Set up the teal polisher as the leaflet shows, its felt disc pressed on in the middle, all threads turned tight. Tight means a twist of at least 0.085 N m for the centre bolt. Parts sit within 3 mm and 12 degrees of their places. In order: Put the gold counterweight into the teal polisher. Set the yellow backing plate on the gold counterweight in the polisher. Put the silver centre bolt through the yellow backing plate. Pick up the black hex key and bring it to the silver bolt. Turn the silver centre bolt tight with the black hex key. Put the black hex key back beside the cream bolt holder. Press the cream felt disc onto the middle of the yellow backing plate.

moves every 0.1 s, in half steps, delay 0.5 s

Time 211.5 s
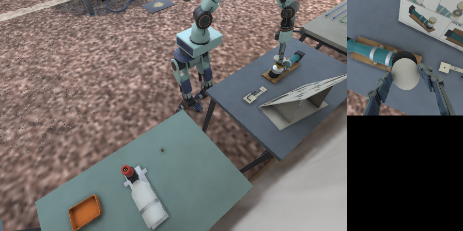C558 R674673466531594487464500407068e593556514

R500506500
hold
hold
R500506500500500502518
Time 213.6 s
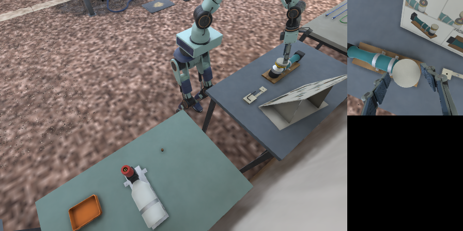C558 R679671464532594488464500407072e596558514

R502512500
hold
hold
R500504500
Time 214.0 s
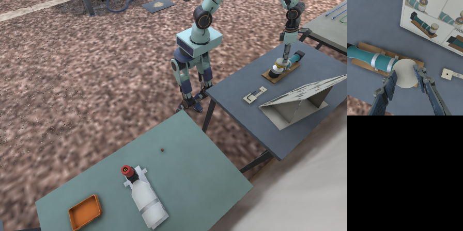C558 R679673464532594487464500407045e596559513

R500494500
R498472502
R496448502500500500540
R488434505500500500540
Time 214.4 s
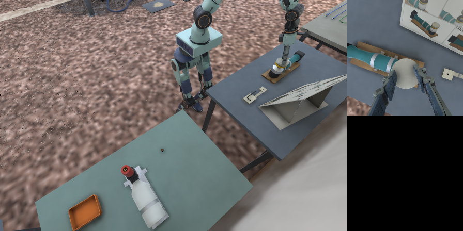C558 R679674464532594487464500407045e597559513

R479430509500500500540
R471432512500500500535
R469438512
R471450512
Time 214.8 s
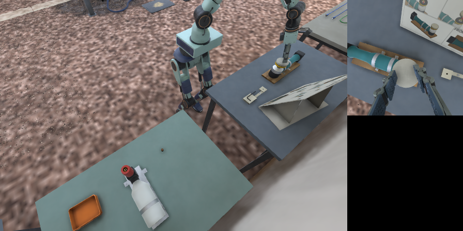C558 R679670464532594488464500407045e596558514

R475462510500500502500
R486478505
hold
hold
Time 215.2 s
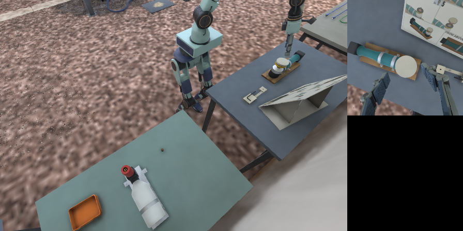C558 R674656466532594488464500407088e586552516

hold
hold
hold
hold
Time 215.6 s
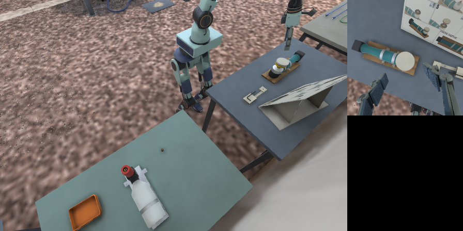C558 R670649467532594487464500407090e578548516

hold
hold
hold
hold
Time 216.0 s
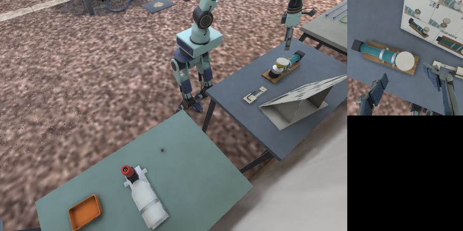C558 R670649467532594488464500407090e578548516

hold
hold
hold
hold
